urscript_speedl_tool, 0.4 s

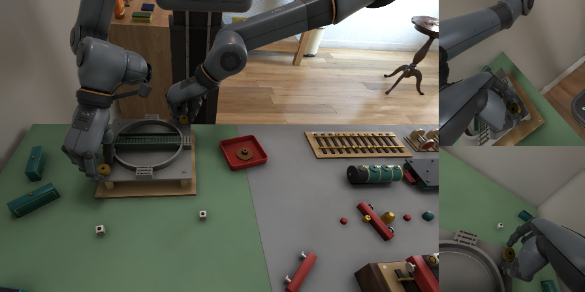R -218 433 340, -1 100 1, -25 0 -97, 17, tips 16 24 123, 26 70 124, 6 44 69, -13 40 61. L -61 431 526, 1 100 -1, 100 -1 3, 8, tips 17 -28 123, 25 -61 124, 6 -45 63, -14 -42 57. Base. Camera 510, 6 71 70, 100 -9 0

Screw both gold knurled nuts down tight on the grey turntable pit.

speedl(in_tool([0.003, 0.005, -0.002, 0.00, 0.01, -1.23]), a=5) # right
rq_move(208) # right
set_thumb([0.000, 0.000, 0.000]) # right
set_index([0.001, -0.004, 0.003]) # right
set_middle([0.000, -0.001, 0.014]) # right
set_ring([0.000, -0.002, 0.010]) # right
speedl(in_tool([0.000, -0.002, 0.001, -0.01, -0.01, 1.24]), a=5) # left
rq_move(255) # left
set_thumb([0.000, 0.000, 0.000]) # left
set_index([0.000, 0.000, 0.000]) # left
set_middle([0.000, 0.000, 0.000]) # left
set_ring([0.000, 0.000, 0.000]) # left
set_base([0.000, 0.000, 0.000])
